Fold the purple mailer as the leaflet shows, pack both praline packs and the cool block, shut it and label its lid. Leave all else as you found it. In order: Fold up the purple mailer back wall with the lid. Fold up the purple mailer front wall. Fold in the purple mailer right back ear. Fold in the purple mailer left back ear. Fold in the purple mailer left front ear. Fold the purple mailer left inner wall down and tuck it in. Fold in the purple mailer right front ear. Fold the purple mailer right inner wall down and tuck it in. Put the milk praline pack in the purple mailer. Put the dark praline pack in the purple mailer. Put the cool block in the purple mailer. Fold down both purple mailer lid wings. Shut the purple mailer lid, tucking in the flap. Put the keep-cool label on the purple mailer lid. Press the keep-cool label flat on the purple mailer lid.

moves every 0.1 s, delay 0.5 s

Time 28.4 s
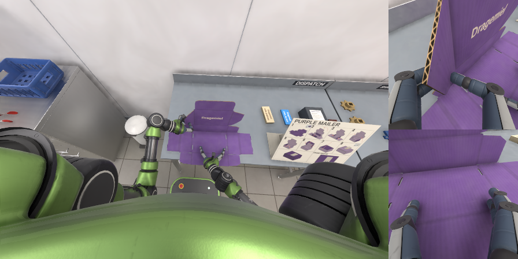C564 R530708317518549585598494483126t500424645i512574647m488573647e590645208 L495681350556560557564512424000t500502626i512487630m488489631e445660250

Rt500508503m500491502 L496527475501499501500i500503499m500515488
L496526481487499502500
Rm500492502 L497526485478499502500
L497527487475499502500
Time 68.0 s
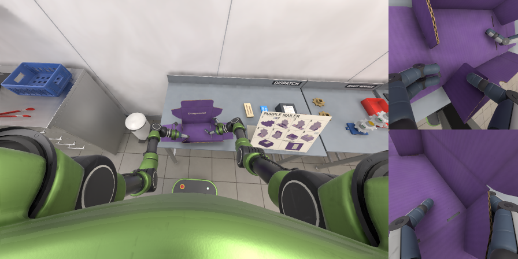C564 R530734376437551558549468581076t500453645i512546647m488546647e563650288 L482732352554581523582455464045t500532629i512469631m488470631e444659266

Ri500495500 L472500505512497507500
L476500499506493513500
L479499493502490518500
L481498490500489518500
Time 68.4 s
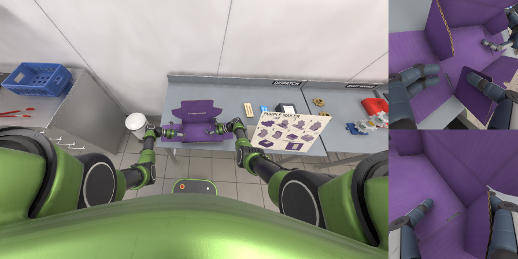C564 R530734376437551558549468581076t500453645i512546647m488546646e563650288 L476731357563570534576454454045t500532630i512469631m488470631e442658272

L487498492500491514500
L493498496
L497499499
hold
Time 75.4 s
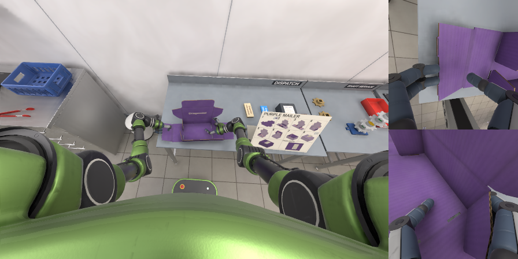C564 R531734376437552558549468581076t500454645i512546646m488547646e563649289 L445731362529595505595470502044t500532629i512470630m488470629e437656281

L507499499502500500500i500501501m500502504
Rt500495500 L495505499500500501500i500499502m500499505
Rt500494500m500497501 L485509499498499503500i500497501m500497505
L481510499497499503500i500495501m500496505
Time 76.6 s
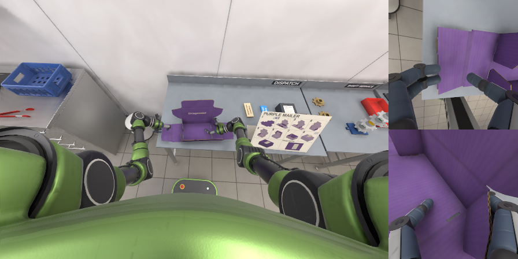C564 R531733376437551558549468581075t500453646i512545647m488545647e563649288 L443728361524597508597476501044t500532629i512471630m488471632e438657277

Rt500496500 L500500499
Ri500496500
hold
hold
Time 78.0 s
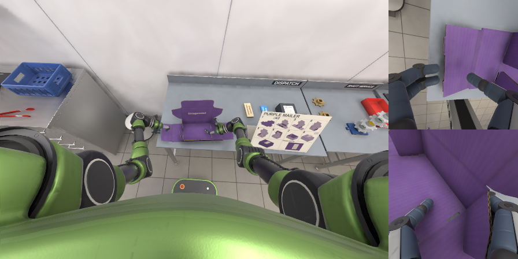C564 R530734376437551558549468581076t500453645i512545646m488546647e563649288 L441732361521598506598479502045t500532629i512470631m488469631e437656279

Ri500498501 L501521500498500500500
L505519500
L513513500499500499500
Ri500497500m500499501 L518504500501500497500
L518495500503500495500
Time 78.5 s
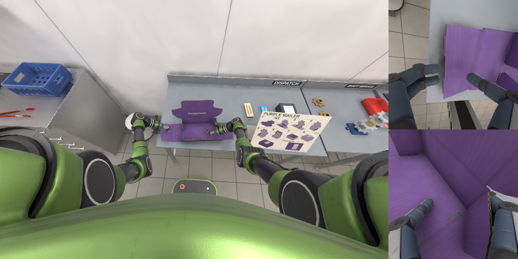C564 R530734376437551558549468581076t500453645i512546646m488546646e563649288 L441733361521598505598479502045t500532629i512470631m488469631e437656280

L515489500504500494500
Rt500497500 L513486499505500493500
L514485500504501494500
L517486500
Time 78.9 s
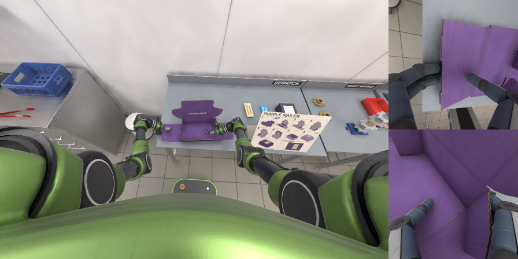C564 R530734376437551558549468581076t500453646i512546647m488546646e563649288 L443739362522598504598478502045t500532629i512469631m488469631e437655283

L520486499503501496500
L521485499505500495500
L520484498506500494500
L519485498
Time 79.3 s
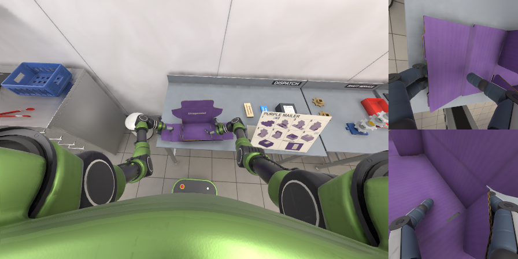C564 R530733376437551558549468581076t500453646i512546647m488546647e563649288 L448736362528596508596472501045t500532629i512469631m488469631e438656280

L520482498503500499500i500502499
L524475497502500502500
Ri500497499m500499499 L529468497502500504500i500503499m500501500
L536465498501499505500
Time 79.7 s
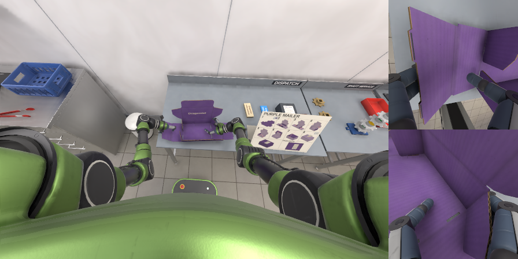C564 R530734376437551558549468581076t500453646i512546647m488546647e563649288 L455731362533594512594467499046t500532629i512468631m488469631e440657277

L542468499500499504500i500503500
Ri500498500 L547474500i500503500m500502500
L549482501500500498500i500503500
L549490501500501496500
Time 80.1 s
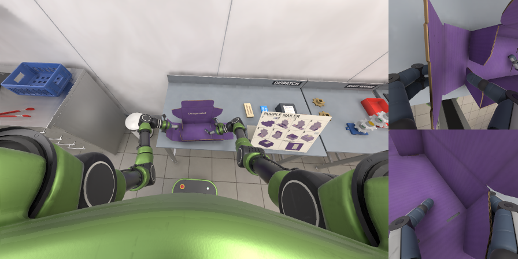C564 R530734376437551558549468581076t500453646i512546647m488546647e563649288 L461725361534593515594466498046t500532629i512468630m488468631e442658272

L546498501501501493500m500502500
L542505501501501492500i500499500
Rt500496500 L532507500501501493500
Rm500499501 L521505500500501495500i500498500
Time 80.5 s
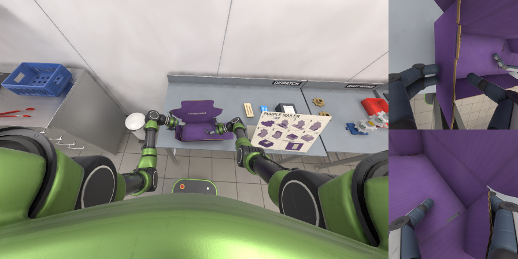C564 R530734376437551558549468581076t500453646i512546646m488546646e563649289 L474715361529594516596471498045t500532629i512470630m488469631e445659267

Lm500505501
L506504500500500498500
Ri500497501 L496502499m500505503
Rt500496500 L483499499500499501500
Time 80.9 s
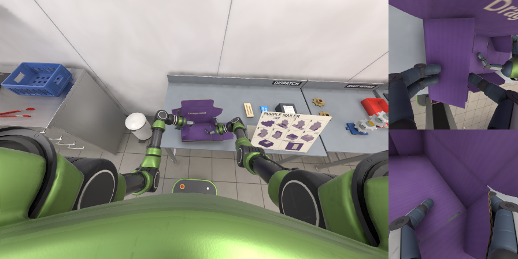C564 R530734376437551558549468581076t500453646i512546646m488546646e563649289 L489714361535592516594465497046t500532629i512471630m488466630e446659267

L471495498500499502500m500504504
L462492498500499504500
Ri500497500 L455491498501499504500m500498503
L448495498500499505500m500497502
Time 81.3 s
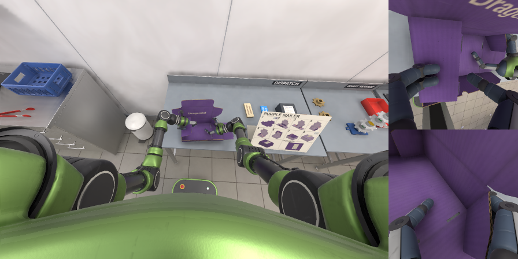C564 R531734376437551558549468581076t500453645i512547646m488546647e563649289 L493714362538591515593463496046t500532629i512470630m488468628e447659269

L447493498500499506500m500497501
Rt500497500 L451485499499499508500m500497499
Rm500499499 L466471499500499509500
L485456500500499510500m500499498
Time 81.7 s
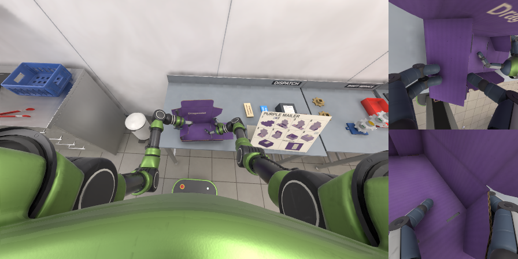C564 R530734376437551558549468581076t500453645i512546647m488546647e563649289 L483712361535592515594465497043t500532629i512470630m488474631e446659267

L500456500500499508500
L505469500
L504485500499499502500
Ri500498499
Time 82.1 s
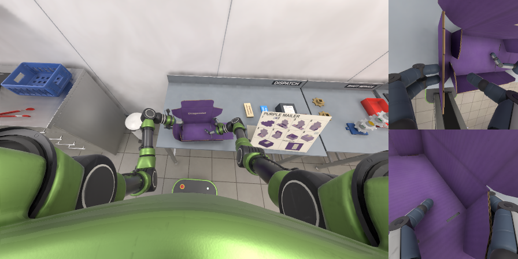C564 R530734376437551558549468581076t500453645i512546647m488546647e563649288 L467709361529594516596471498045t500532629i512470630m488470632e444659266

L500499500
Rm500500501
Rt500498501i500498500 Lt500500501i500500501
Lt500505506i500495506m500495505
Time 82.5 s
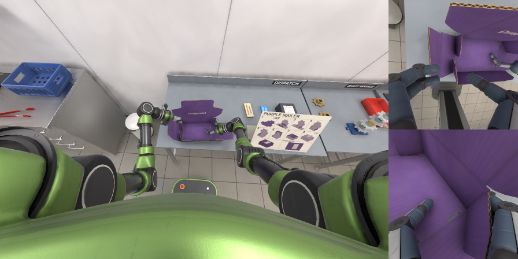C564 R530734376437551558549468581076t500453645i512546647m488546646e563649289 L465697361521596516598479499045t500532629i512470630m488470631e444659267

Lt500519515i500481514m500481514
Lt500534516i500467516m500466516
Lt500534511i500463510m500464510
Lt500522504i500475503
Lt500510499i500488499m500488499
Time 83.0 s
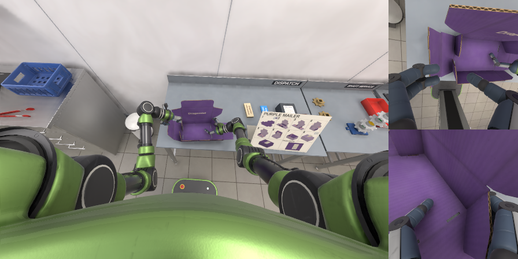C564 R530734376437551558549468581076t500453645i512546646m488546647e563649288 L466696361521597516598479500046t500532630i512469631m488469631e444659267

Ri500498501 Lt500506499
Lt500504499
Rt500497500m500499499 L499501499t500497499i500504500m500505500
L491506499498496497500t500488500i500512500m500513500
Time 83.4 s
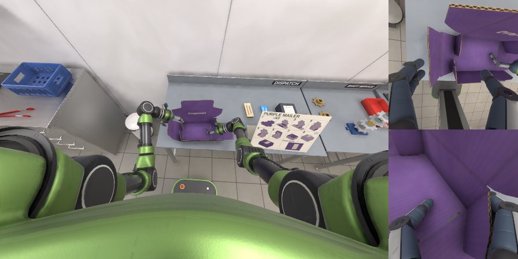C564 R530734376437551558549468581076t500453646i512546646m488546647e563649289 L466696361521597516598479500117t500567647i512433647m488433647e444659267

L481511498497493493500i500512500
L473515497495489489500t500489500i500511500m500512500
L470517496495488487500t500489500i500511500m500512500
L469517496495487486500t500489500i500511500m500512500
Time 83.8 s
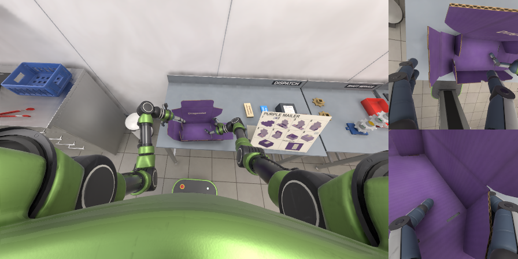C564 R530734376437551558549468581076t500453646i512546647m488546647e563649289 L466696361521597516598479500126t500575646i512426647m488426646e444659267

L469517496496486486500t500490500i500510500m500505500
L469516495496485486500t500497500i500504500m500505500
Ri500498499m500499500 L469516494497484486500t500497500i500503500
Rm500499501 L472515493497485487500m500504500
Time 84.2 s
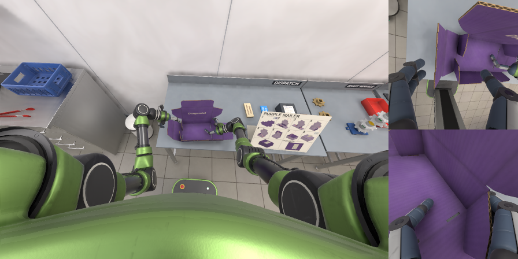C564 R530734376437551558549468581076t500453646i512546647m488546646e563649289 L460699360527595514596472508103t500561646i512440647m488441647e443659267

L475514493497486488500m500501500
Ri500498500 L479514492497487489500t500498500i500502500m500502500
L482514491497487490500t500495500i500505500m500505500
L488516489497489491500t500499500i500501500m500501500
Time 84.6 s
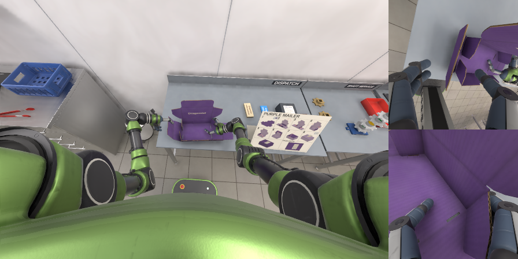C564 R530734376437551558549468581076t500453646i512546647m488546646e563649288 L450705359540591514587458524084t500551646i512450647m488450647e442659266

L494517487497490491500m500499500
L499520484496491492500i500498500
L503522483495491492500
L506524481495491492500
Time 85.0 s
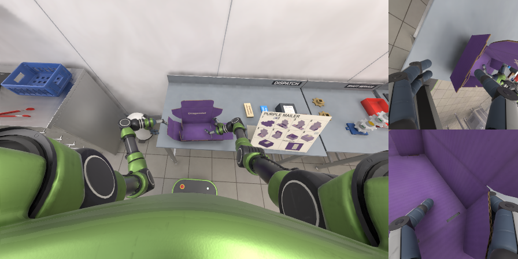C564 R530734376437551558549468581076t500453646i512546646m488546647e563649289 L442709357550585519575447539080t500549646i512452647m488452647e440660264

L508523481495492492500
Ri500498501 L514512485496494494500
L518499492
L522489497
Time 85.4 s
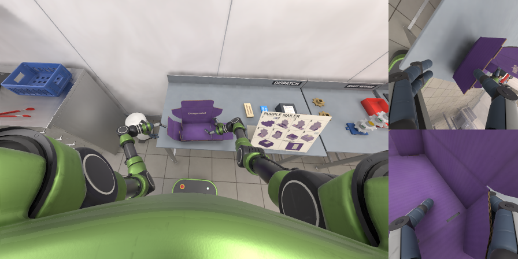C564 R530734376437551558549468581076t500453646i512546646m488546647e563649289 L440715353556580521565442549078t500548646i512453647m488453647e441660261

L524485500
Rm500500499 L525484500
Ri500498500 L525484501
L525487501
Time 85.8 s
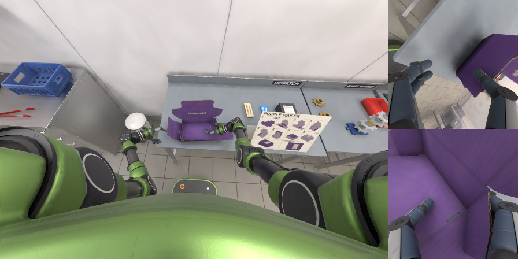C564 R530734376437551558549468581076t500453646i512546647m488546647e563649289 L443721348561576522555440558079t500548646i512452647m488453647e443660257

L525491500
L525494500t500501499
L525495500
L524496500
